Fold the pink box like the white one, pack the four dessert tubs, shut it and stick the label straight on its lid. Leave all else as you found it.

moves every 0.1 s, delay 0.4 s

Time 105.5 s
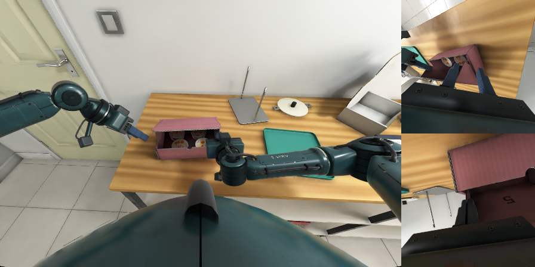C549 R515608346492543590400498493002e593573296 L450600333547587512425533557046e374550271 E500549

L522487499496531508500
L531489503494527509500
L540493507491519509500e551493545
L546497510489511508500e559492543
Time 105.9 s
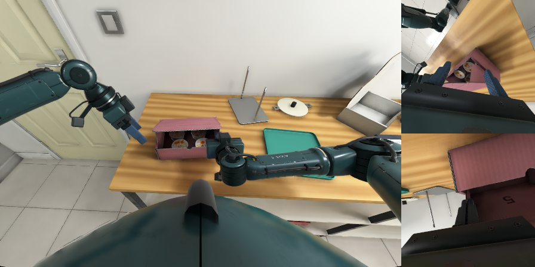C549 R515608346492543590400498493002e593573296 L452594331537593494455524586082e379549281 E500549

L549499511489506508500
L548499511489505508500e565489530
L542498509491505507500e557486520
L532498508494503505500e547490513
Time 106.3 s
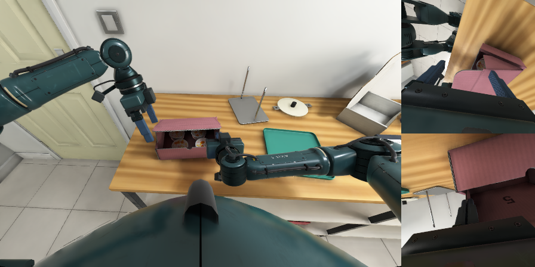C549 R515608346492543590400498493002e593573296 L464589332520594474488529595102e396547299 E500549

L517500504497501502500e527496507
L506500502
L500501501500500500500
hold
